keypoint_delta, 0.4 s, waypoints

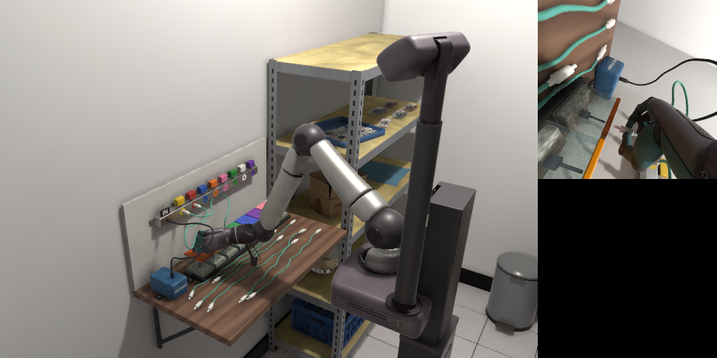R -245 874 1415, -79 26 55, -59 -8 -81, 0, tips 18 35 106, 19 55 108, 7 45 62, -10 43 56, -22 42 51. Base. Camera 1854, 0 41 91, 100 0 0

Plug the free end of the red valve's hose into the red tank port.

R500509500504501504498501497t502515491i503484490m500499501r500500500l501499501 B500500500
